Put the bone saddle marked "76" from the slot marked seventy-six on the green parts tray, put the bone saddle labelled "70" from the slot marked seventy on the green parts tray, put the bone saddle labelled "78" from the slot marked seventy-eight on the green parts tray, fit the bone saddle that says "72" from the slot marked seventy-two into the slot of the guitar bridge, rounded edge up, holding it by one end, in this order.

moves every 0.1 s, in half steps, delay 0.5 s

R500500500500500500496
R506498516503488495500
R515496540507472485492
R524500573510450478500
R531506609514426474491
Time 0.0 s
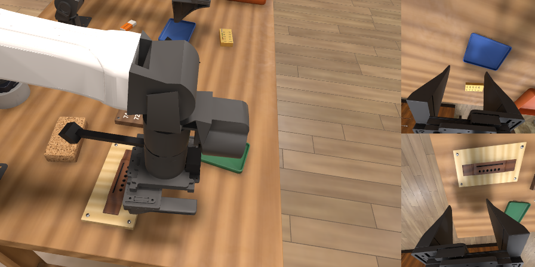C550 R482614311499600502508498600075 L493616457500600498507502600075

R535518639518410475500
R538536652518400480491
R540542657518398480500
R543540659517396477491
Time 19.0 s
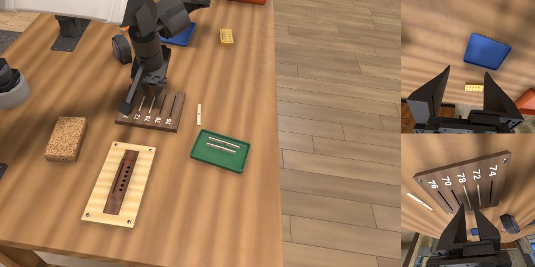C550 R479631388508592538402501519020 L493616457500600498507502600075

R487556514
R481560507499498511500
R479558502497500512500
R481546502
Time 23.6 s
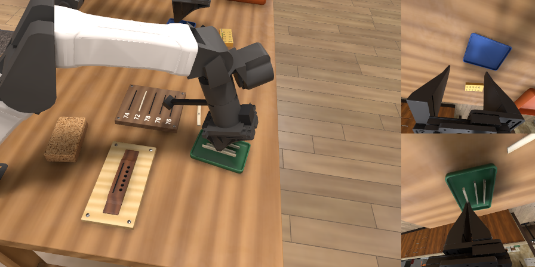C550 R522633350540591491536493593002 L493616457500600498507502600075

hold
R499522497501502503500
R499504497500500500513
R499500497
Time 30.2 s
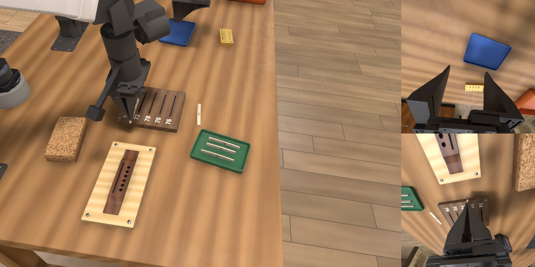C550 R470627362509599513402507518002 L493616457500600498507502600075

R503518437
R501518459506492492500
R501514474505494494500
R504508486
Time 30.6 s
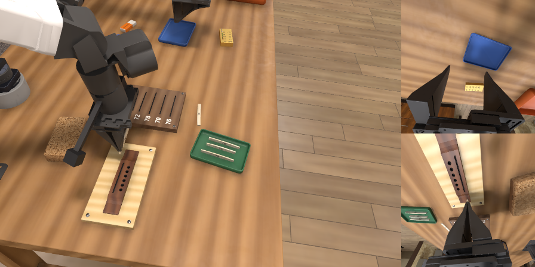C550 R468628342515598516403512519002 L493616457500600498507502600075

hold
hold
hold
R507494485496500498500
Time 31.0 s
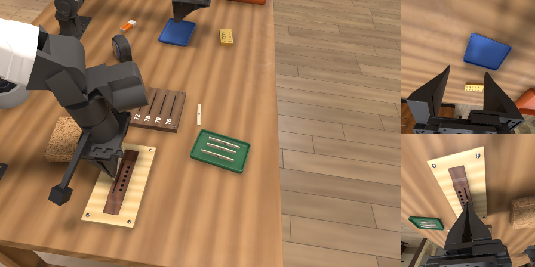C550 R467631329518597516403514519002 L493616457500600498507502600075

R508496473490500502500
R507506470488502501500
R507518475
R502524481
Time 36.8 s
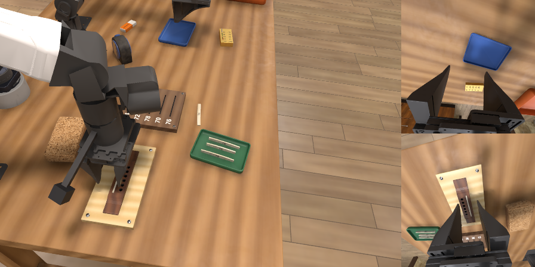C550 R465626324505600505402504518042 L493616457500600498507502600075

hold
hold
R498484504502502496500
hold
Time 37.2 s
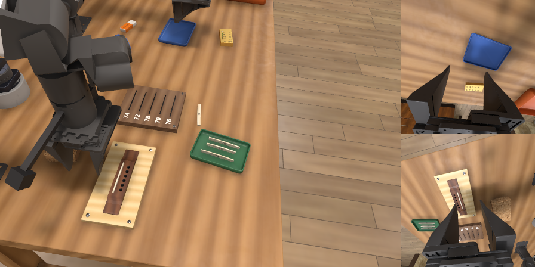C550 R457615323506600505402505518050 L493616457500600498507502600075

hold
hold
hold
hold
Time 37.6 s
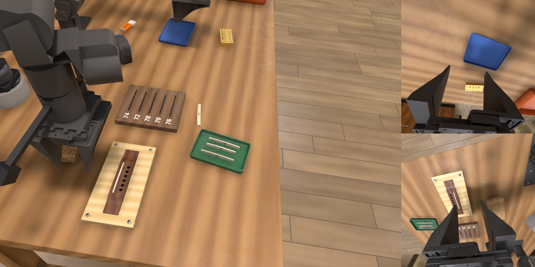C550 R454613322505600505402504518050 L493616457500600498507502600075

hold
hold
hold
hold
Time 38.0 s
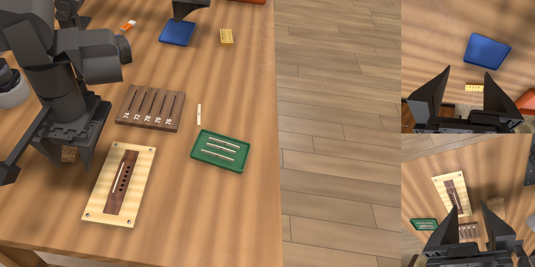C550 R454613322505600505402504518050 L493616457500600498507502600075

hold
hold
hold
hold
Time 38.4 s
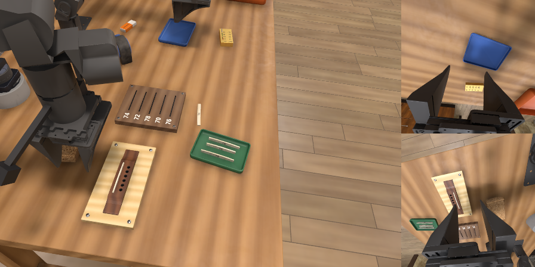C550 R454613322505600505402504518050 L493616457500600498507502600075

done
